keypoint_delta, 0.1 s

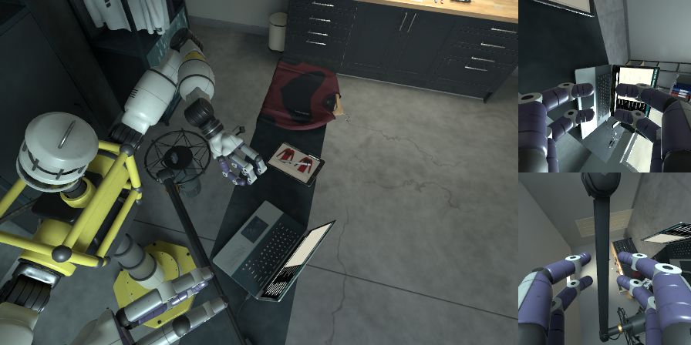R -97 641 137, 83 17 53, -24 97 7, 56, tips 29 -41 235, 29 41 235, -29 41 235, -29 -41 234. L -15 1057 664, 60 64 -48, 50 -77 -40, 40, tips 29 33 211, 29 -33 210, -29 -32 210, -29 33 210. Camera 1247, 1 83 55, 100 -1 0

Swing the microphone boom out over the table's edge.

R466492477498500503497500502t500499500i500500500m500500500r500500500 L499500500503496498499503502i500500500r500500500
